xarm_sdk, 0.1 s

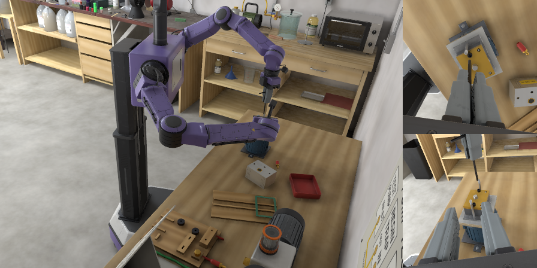R 540 -179 267, -3 95 -31, 100 3 0, 29. L 553 13 269, 0 1 -100, 56 -83 -1, 8. Base. Camera 451 -1417 934, -11 84 -53, 98 17 6
right.set_servo_cartesian([540.4, -179.0, 267.1, 179.3, -71.8, 92.5])
right.set_gripper_position(267)
left.set_servo_cartesian([553.4, 13.2, 268.6, -179.5, 0.0, 34.0])
left.set_gripper_position(73)
base.move(0.0, 0.0, 0.0)

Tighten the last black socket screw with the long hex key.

right.set_servo_cartesian([540.5, -179.0, 267.0, 179.3, -71.8, 92.5])
left.set_servo_cartesian([552.6, 13.4, 265.3, -179.8, -0.1, 60.9])
left.set_gripper_position(2)
